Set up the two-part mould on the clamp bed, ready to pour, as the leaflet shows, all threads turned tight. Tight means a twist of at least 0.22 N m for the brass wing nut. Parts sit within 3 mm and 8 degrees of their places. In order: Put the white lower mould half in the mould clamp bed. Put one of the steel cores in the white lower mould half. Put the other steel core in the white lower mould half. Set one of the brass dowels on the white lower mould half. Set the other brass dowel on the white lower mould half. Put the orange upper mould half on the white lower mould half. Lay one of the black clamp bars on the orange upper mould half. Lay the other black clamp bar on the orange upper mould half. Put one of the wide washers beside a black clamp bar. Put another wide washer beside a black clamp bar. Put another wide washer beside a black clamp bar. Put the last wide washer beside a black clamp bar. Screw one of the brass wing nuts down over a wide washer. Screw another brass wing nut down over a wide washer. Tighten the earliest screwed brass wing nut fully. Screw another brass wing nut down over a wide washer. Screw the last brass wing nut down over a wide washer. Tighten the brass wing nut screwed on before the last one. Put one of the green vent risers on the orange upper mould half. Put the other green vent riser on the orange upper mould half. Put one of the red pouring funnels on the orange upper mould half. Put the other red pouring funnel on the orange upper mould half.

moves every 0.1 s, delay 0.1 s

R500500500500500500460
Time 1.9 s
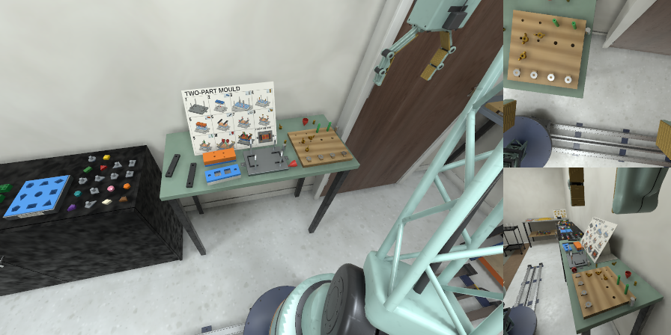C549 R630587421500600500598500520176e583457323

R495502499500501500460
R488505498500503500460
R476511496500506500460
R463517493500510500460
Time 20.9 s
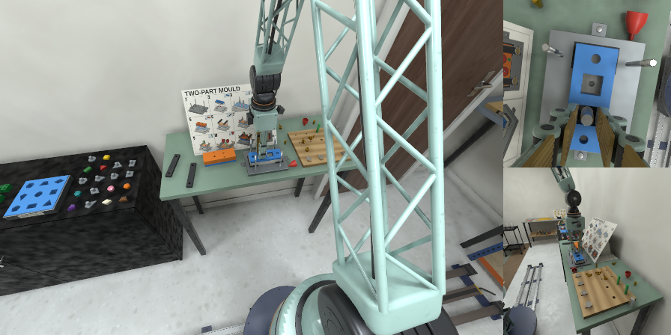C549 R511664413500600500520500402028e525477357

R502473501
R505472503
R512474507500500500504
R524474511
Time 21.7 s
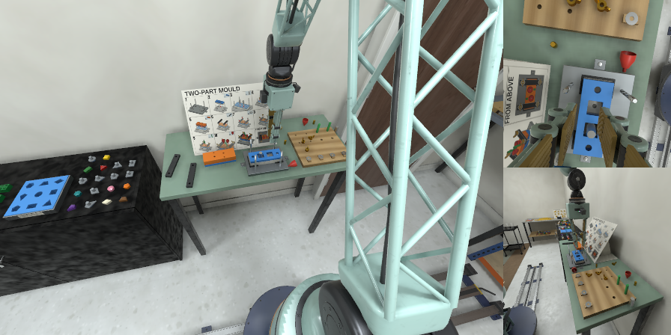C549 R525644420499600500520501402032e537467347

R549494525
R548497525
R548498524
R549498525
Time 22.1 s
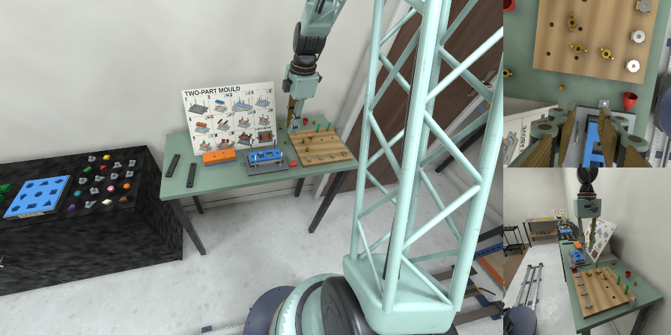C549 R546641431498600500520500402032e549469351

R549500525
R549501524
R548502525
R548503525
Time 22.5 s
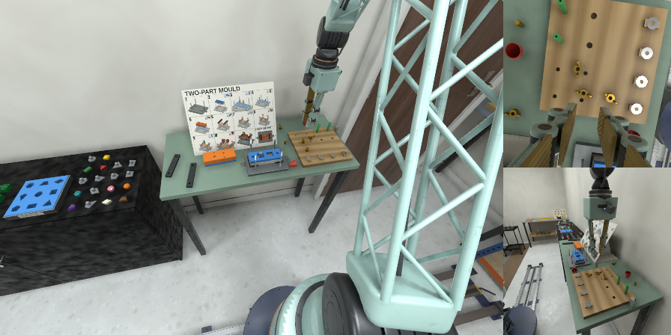C549 R567640441498600499521500402032e560474357

R548505525
R549506524
R549508524
R548512524
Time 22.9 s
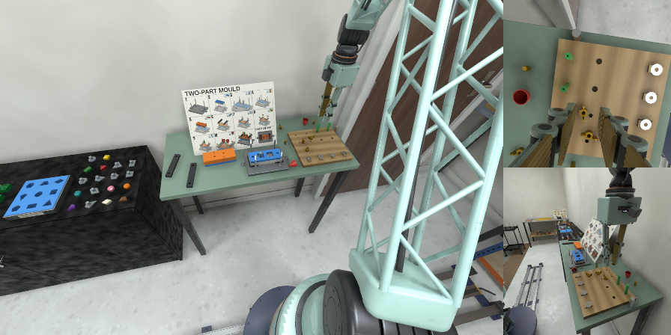C549 R588641452498600499521500402032e572481363

R545515524
R542520522
R534524518
R524526512
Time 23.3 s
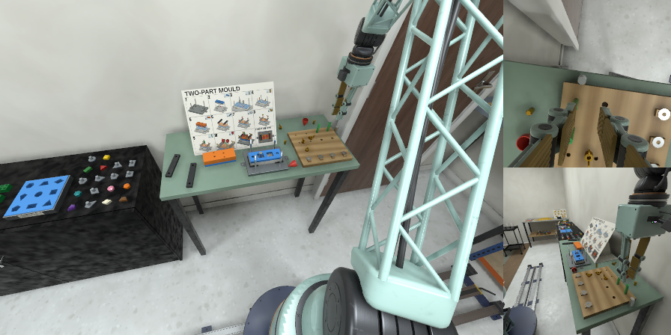C549 R608647462498600499520499402032e583492371

R514523507
R506517503
R500510501
hold
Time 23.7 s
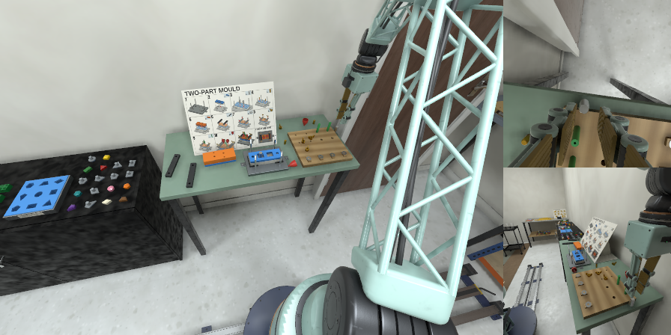C549 R615656465499600499520500402032e588500377

hold
hold
R499504502
R499509503
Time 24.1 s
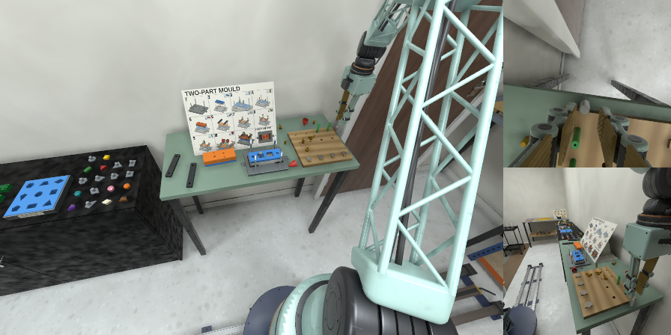C549 R615658465500600500520500402032e588500377

R499517503
R500522501
R500522501
R500518500
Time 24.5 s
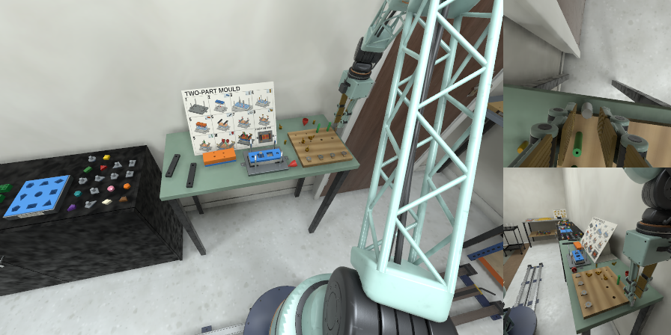C549 R614664466500600500520500402032e588504380

R500510500
R500504500
hold
R500501500500500500478
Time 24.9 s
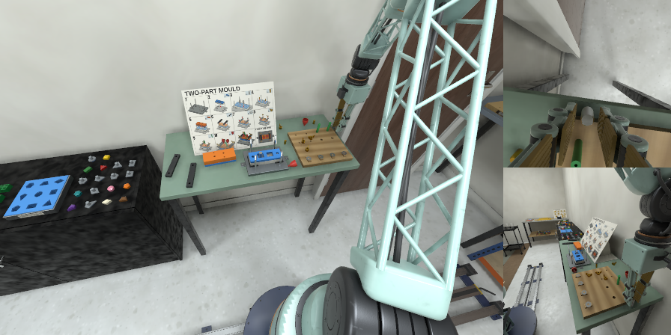C549 R614669467500600500520500402032e589507382

hold
hold
hold
hold
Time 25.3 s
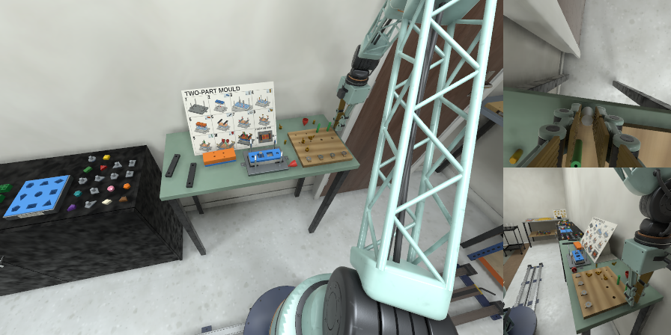C549 R614670467500600500520500402017e589507382

hold
hold
R500499500500500500504
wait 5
R500486500
R499472499
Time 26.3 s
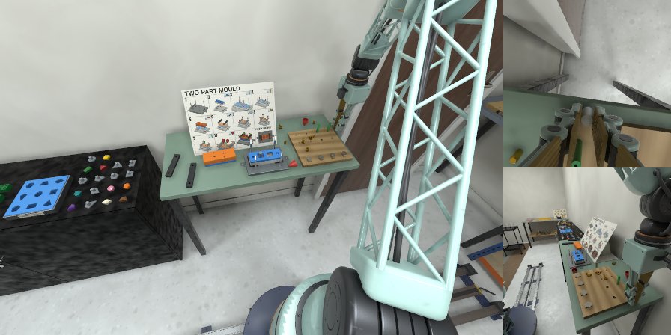C549 R614669466500600500520500402017e589507382

R496466495
R492473490
R482477478
R472479467
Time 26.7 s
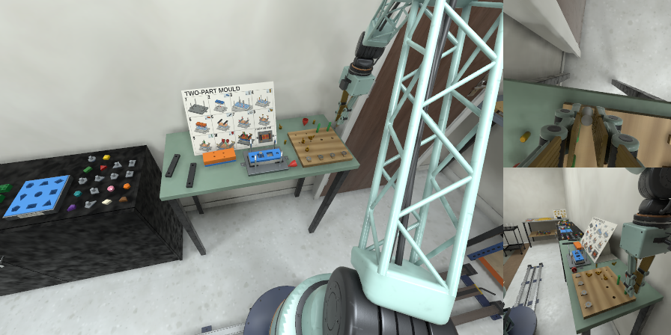C549 R612656463500600501520501402017e586498376

R465485460
R463492458
R462498458
R462500459
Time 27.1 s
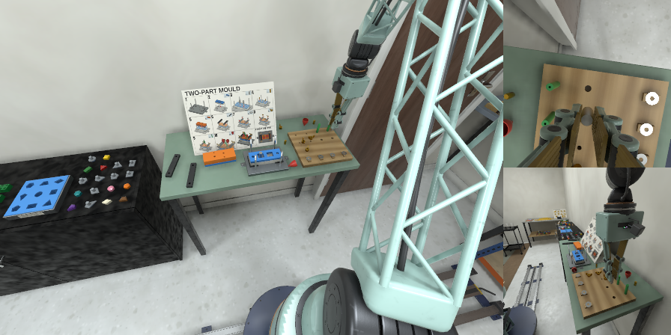C549 R597651446501600503520502402017e578484365

R459500461
R456500464
R453500469
R451500473
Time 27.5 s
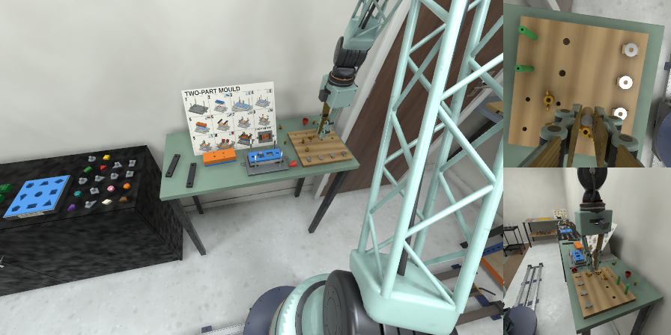C549 R579651430501600502520502402017e568475356

R449500477
R447500481
R445501486
R444501490
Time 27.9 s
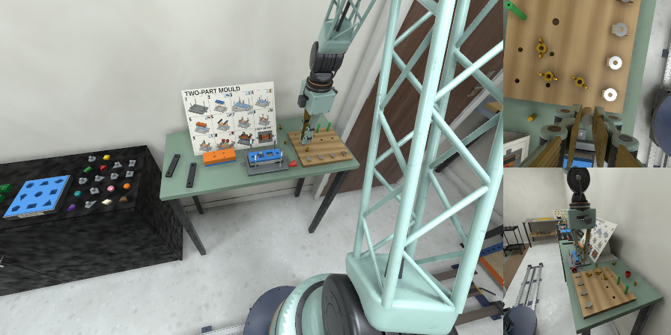C549 R557651420501600501520501402017e555470352

R443501492
R443502492
R447506493
R454510494
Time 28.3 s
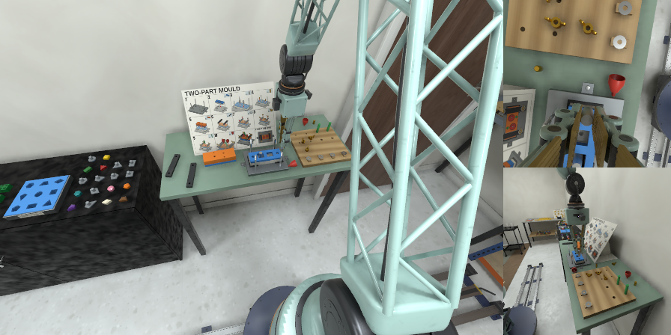C549 R533651416502600501520500402017e541469350

R470516496
R486520498
R496519501
R499513501
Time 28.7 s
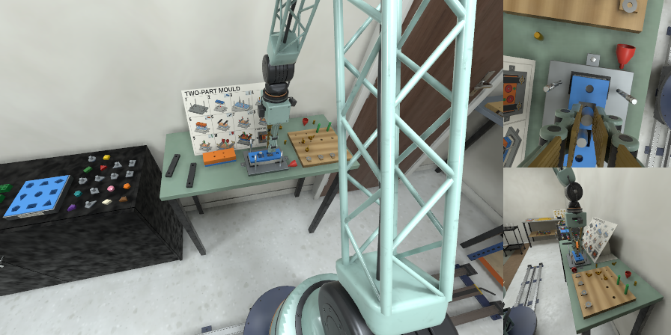C549 R522658415501600500521500402017e532472353

R500506501
hold
R500501500
hold
hold
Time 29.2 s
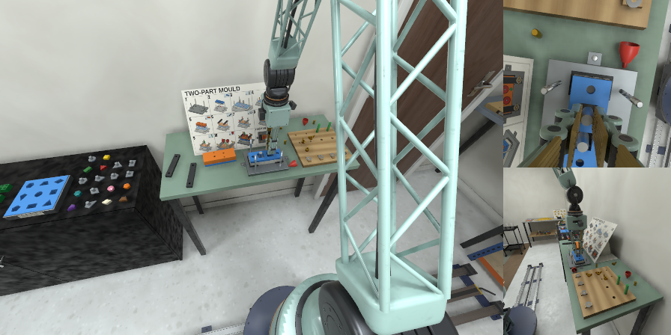C549 R522661415500600500520500402017e532474356

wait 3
R499501500
R499503500
R500504500
R500505500
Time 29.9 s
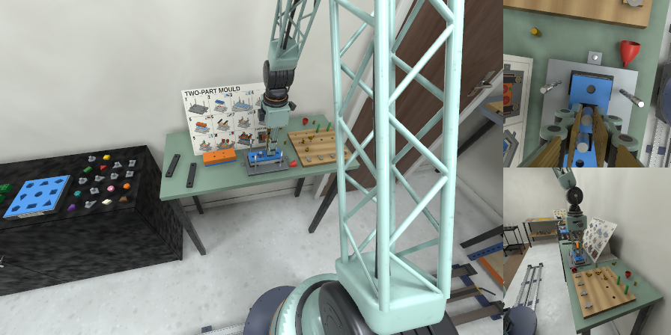C549 R522662415500600500520500402017e532475357

R500505500
R500505500
R500504500
hold
